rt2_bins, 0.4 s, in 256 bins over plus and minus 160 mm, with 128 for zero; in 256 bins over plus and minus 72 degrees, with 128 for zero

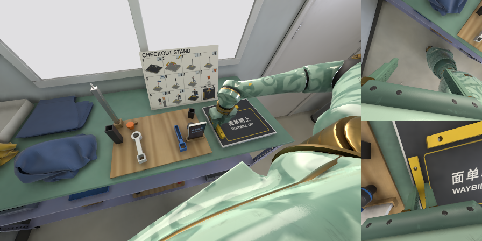R 362 -371 35, 0 0 -100, -26 -97 0, 15. L 275 366 346, 0 0 -100, 0 -100 0, 110. Base. Head -30 52. Camera 153 -38 530, 53 -31 -79, -51 -86 0

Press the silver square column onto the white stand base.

0 129 128 134 128 128 128 193 128 128 128 128 128 128 0 128 128 128 128 128
